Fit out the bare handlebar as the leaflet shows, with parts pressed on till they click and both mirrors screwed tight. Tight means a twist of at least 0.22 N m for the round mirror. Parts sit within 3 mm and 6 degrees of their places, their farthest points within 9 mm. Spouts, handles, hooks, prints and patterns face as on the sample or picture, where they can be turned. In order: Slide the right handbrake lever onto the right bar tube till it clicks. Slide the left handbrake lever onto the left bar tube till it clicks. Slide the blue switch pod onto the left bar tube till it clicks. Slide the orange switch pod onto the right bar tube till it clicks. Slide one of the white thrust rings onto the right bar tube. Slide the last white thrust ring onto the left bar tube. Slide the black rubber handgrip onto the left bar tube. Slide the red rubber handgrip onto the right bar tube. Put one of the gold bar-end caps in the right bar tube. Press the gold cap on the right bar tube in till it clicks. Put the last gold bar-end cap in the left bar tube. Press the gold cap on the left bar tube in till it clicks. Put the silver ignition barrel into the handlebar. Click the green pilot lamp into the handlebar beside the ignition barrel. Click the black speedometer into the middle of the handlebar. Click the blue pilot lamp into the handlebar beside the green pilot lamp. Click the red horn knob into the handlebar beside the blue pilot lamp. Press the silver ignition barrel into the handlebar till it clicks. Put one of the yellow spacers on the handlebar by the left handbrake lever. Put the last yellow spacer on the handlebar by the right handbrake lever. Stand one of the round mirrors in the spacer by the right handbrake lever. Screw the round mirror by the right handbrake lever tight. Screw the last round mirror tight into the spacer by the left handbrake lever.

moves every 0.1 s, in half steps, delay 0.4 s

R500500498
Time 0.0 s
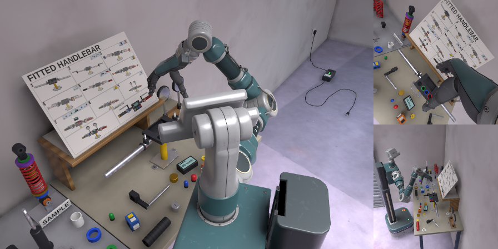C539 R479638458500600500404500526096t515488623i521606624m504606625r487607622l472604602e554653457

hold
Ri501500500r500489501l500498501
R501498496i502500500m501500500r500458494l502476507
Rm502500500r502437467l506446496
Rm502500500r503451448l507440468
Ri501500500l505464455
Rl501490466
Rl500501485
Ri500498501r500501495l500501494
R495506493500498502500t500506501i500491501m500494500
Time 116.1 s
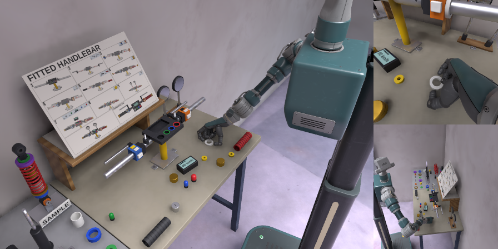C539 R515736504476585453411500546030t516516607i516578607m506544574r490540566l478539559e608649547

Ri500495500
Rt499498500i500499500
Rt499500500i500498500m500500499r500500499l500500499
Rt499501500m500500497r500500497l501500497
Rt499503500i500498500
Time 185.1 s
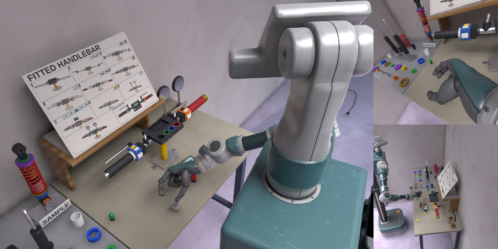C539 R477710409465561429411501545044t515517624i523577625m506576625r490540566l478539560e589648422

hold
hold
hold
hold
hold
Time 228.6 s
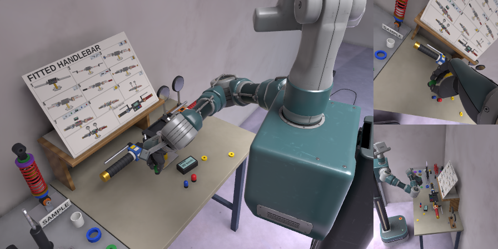C539 R473678421500600501432500573008t514536624i524559626m505559624r490542556l478542551e531643475

B506455500
B505459500
B504464500
B504470500
B503477500
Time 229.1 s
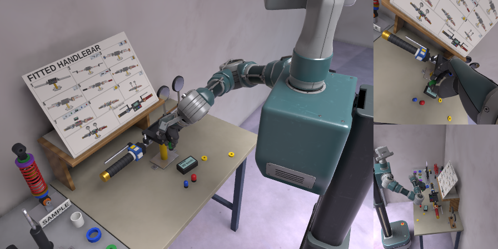C539 R482678447500600500432500573008t514536624i524559626m505559624r490542556l478542551e540643500

B502483500
B501490500
hold
Rt503516495i497488496m501494498
hold
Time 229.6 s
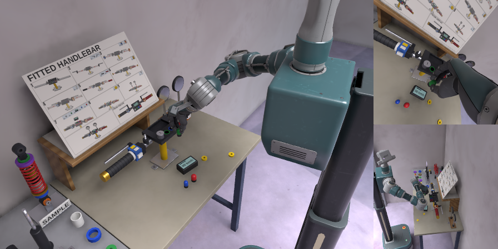C539 R487678462500600500432500573008t514536624i524559626m505559624r490542556l478542551e544643514

hold
hold
hold
hold
hold
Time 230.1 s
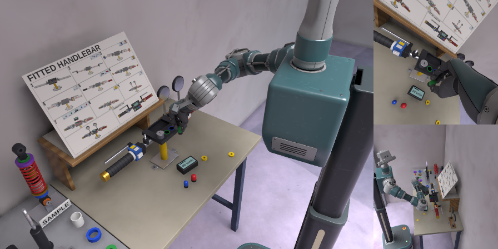C539 R487678463501600501431500573008t514536625i523560626m506559625r490542556l478542551e545643515

R489500504
R477500514
R456502529
R444506537
R444512537
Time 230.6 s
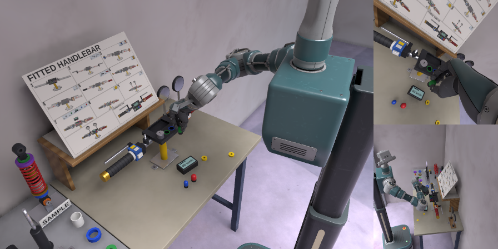C539 R487678464501600501431500573008t514536625i523559626m506559625r490542556l478542551e545643515

R456516529500502502500
R475516516
R491514502
R499508496
hold
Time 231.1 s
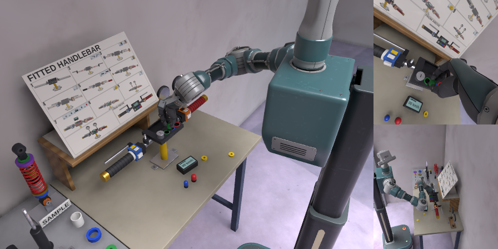C539 R475680473501600500432500573008t514536625i523559626m506559625r490542556l478542551e545641516

hold
hold
R503500496502500500500e500494502
R503502494506500501500e496494501
R503504492508500503500
R503508492508500503500
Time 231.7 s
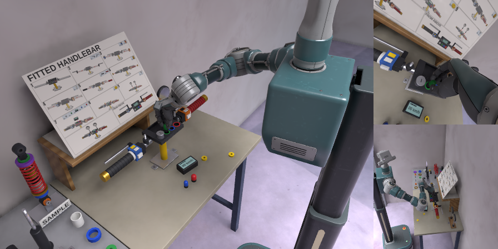C539 R473682473500600500432500573008t514536625i523559626m506559625r490542556l478542551e546642516

R503510494
R503510496
R502508498
R500506498
hold
